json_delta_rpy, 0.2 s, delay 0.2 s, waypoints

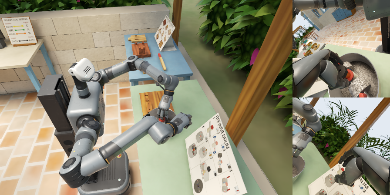R 568 -280 290, 41 29 -87, 71 50 50, 36, tips 17 20 123, 26 73 125, 6 73 125, -13 41 66. L 512 -56 142, 0 1 -100, 49 87 1, 48, tips 17 -15 124, 26 -79 124, 6 -79 124, -13 -40 67. Base. Camera 325 -835 1011, 8 73 -67, 99 -13 -2

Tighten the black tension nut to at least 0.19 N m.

{"right": {"position": {"x": -0.6, "y": -1.1, "z": -0.5}, "thumb": {"thumb_x": 0.1, "thumb_y": -0.1, "thumb_z": 0.0}, "index": {"index_x": 0.2, "index_y": 0.0, "index_z": 0.0}, "middle": {"middle_x": 0.0, "middle_y": 0.1, "middle_z": 0.0}, "ring": {"ring_x": -0.2, "ring_y": 0.0, "ring_z": 0.1}}, "left": {"position": {"x": -2.1, "y": -3.4, "z": 0.6}, "rotation": {"roll": -0.2, "pitch": -0.2, "yaw": 45.8}, "thumb": {"thumb_x": 0.0, "thumb_y": -0.1, "thumb_z": 0.0}, "index": {"index_x": 0.0, "index_y": -0.1, "index_z": 0.0}, "middle": {"middle_x": 0.0, "middle_y": 0.1, "middle_z": 0.7}, "ring": {"ring_x": -0.2, "ring_y": -0.1, "ring_z": -0.5}}}
